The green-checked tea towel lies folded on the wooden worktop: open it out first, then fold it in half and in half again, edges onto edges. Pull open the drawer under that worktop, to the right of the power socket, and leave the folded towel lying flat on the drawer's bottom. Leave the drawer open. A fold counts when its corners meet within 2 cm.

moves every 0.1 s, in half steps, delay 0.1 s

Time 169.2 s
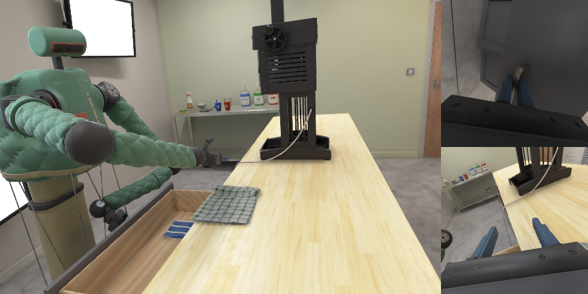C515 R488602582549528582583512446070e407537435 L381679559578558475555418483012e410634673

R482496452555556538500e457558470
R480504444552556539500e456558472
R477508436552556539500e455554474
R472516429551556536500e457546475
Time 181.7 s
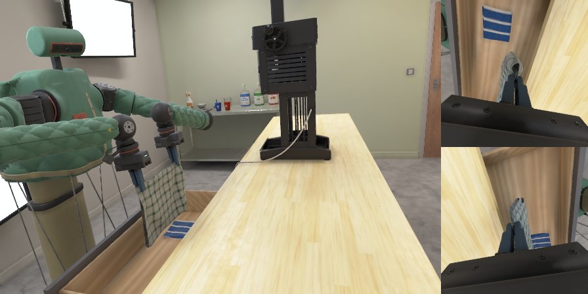C515 R421595478511599497405511530004e327525393 L441594542511599497594488469005e466568663

R464598470502500513500 L468598474502500513500e498514470
R464602470502500513500 L468602474503500511500
R467594472502502510500 L469594477503500511500
R478560482501502507500 L478560486
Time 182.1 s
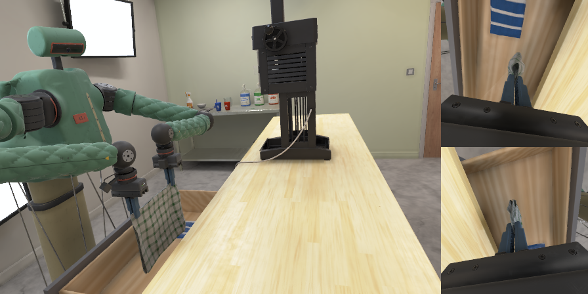C515 R415615472502600500405502531004e321530392 L435615536502600499595498469005e467568658

R489524492 L490524497
L498500504
L499498506502500501500
R497496501
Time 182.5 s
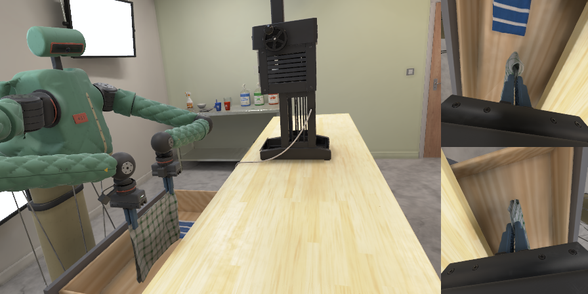C515 R413621470500600500405500531004e320533392 L433620534500600499595500469005e465573656

hold
hold
hold
hold
